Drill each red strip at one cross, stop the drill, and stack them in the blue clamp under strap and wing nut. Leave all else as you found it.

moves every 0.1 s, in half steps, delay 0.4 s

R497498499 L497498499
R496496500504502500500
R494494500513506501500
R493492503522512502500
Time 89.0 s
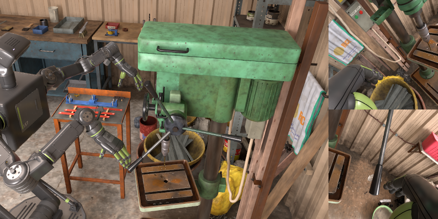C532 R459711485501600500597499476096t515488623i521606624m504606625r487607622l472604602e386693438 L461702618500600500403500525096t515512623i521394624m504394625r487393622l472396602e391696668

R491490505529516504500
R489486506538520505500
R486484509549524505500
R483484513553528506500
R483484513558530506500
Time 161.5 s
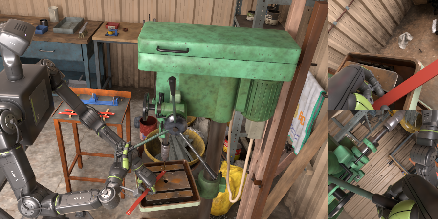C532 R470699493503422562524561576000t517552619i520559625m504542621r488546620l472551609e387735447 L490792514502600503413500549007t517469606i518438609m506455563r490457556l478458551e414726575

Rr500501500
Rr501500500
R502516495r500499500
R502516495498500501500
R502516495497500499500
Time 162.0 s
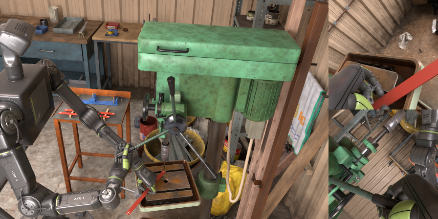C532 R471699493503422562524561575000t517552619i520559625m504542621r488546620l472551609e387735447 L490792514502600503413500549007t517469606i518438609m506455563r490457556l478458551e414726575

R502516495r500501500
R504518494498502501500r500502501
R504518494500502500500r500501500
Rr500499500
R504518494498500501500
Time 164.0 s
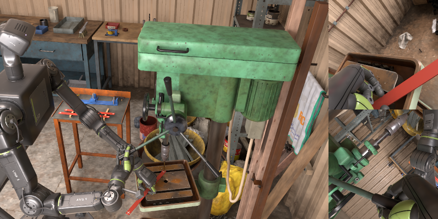C532 R471702492499422562527560575000t517552619i520559625m504542621r488548620l472551609e388735448 L490792514502600503413500549007t517469606i518438609m506455563r490457556l478458551e414726575

R504518494497502499500
R504518494
R504518494
R504518494
R504518494500500500500
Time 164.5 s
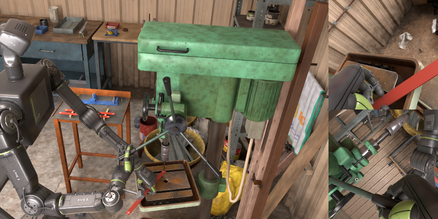C532 R472702492498422563527560575000t517552619i520559625m504542621r488546620l472551609e389734448 L490792514502600503413500549007t517469606i518438609m506455563r490457556l478458551e414726575

R504518494
R504518494498502501500l500500499
hold
hold
R504516494498500501500l501499500
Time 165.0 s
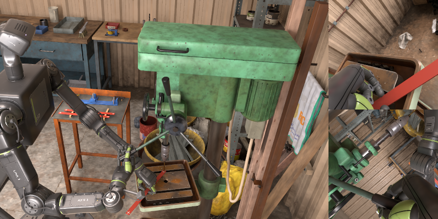C532 R472703492497422563528559575000t517552619i520559625m504542621r488546620l472551609e389734448 L490792514502600503413500549007t517469607i518438609m506455563r490457556l478458551e414726575

Rl501500500
hold
Rl501500500
hold
hold
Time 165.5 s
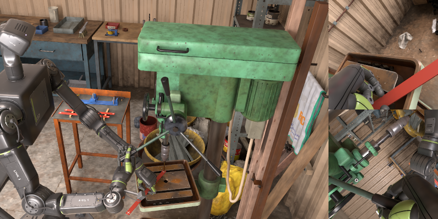C532 R472703492497422563529559575000t516552619i520559625m504542621r488546620l472551608e390734448 L490792514502600503413500549007t517469607i518438609m506455563r490457556l478458551e414726575

Rl499500500
R502514495498502501500
hold
R502514495l501499500
R502514495500500500500
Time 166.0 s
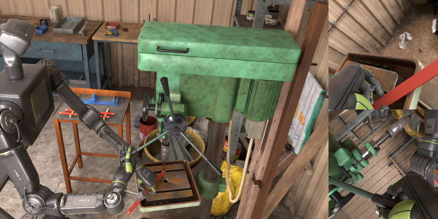C532 R473704492497422563529559575000t516553619i520559625m504542621r488546620l473551609e390734449 L490792514502600503413500549007t517469607i518438609m506455563r490457556l478458551e414726575

R502514495499500498500
R502514495
R504516494498502501500
hold
R504516494498502501500
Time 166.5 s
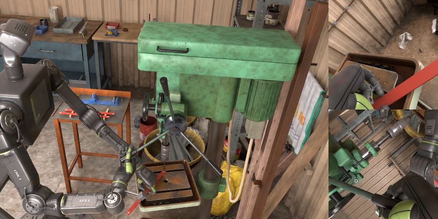C532 R473704492496422563529559575000t516553619i520559625m504542621r488546620l472550609e390734449 L490792514502600503413500549007t517469606i518438609m506455563r490457556l478458551e414726575

hold
R504516494498502501500
R504516494
R504516494497502499500
R504516494
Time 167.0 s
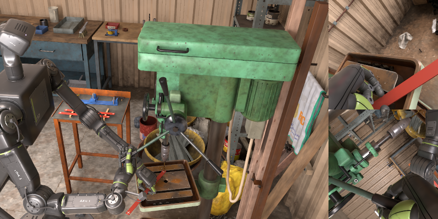C532 R473705492495422563530559575000t516552619i520559625m504542621r488546620l472550609e391734449 L490792514502600503413500549007t517469607i518438609m506455563r490457556l478458551e414726575

R504516494l500501500
R504516494500500500500
R504516494
R504516494498502501500l500499500
R504516494l501499500
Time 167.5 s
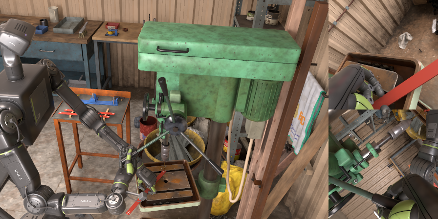C532 R473705492494423563532559575000t517552619i520559625m504542621r488546620l472550609e391734449 L490792514502600503413500549007t517469606i518438609m506455563r490457556l478458551e414726575

R504518494497502499500
Rl501500500
R506516493
R506518493498500501500
Rt503520488i500479491m501497498
